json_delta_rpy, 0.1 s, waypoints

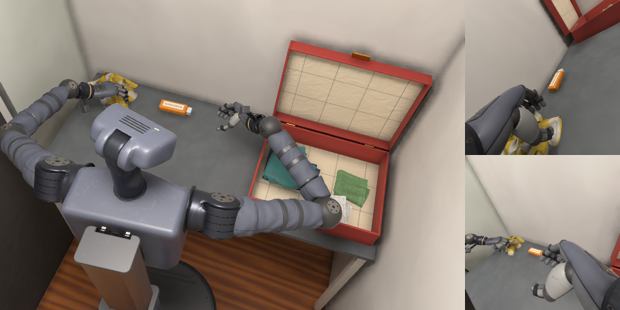R 495 -139 282, -13 74 -66, 98 18 1, 47, tips 15 16 124, 21 77 125, 4 77 125, -12 78 121, -28 80 109. L 625 304 82, 21 -26 -94, -60 72 -33, 44, tips 15 -17 124, 21 -76 125, 4 -76 125, -13 -77 121, -28 -79 109. Base. Camera -425 -290 1484, 55 6 -83, 20 -98 7

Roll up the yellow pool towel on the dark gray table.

{"right": {"position": {"x": 1.9, "y": 5.1, "z": 0.0}, "rotation": {"roll": 1.1, "pitch": 0.6, "yaw": -0.8}, "thumb": {"thumb_x": 0.1, "thumb_y": -0.1, "thumb_z": 0.0}, "little": {"little_x": 0.1, "little_y": 0.2, "little_z": 0.0}}, "left": {"position": {"x": 0.3, "y": -1.4, "z": -0.4}, "rotation": {"roll": -0.3, "pitch": -0.2, "yaw": -0.5}, "thumb": {"thumb_x": -0.1, "thumb_y": 0.3, "thumb_z": 0.0}, "index": {"index_x": 0.0, "index_y": 0.6, "index_z": 0.0}, "middle": {"middle_x": 0.0, "middle_y": -0.6, "middle_z": 0.0}, "ring": {"ring_x": 0.0, "ring_y": 0.2, "ring_z": 0.0}, "little": {"little_x": 0.1, "little_y": 0.5, "little_z": 0.0}}}
